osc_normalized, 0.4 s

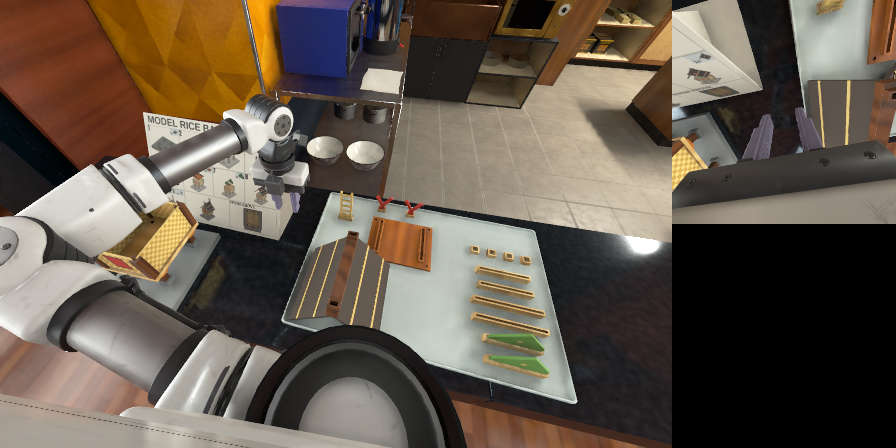R 648 186 181, 0 1 -100, -10 -99 -1, 32. Base. Head 8 52. Camera 244 11 650, 61 9 -79, 14 -99 0

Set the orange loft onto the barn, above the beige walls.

[0.206, -0.538, -0.198, -0.007, -0.011, -0.014, 0.38, 0.000, 0.000, 0.000, 0.000, 0.000]
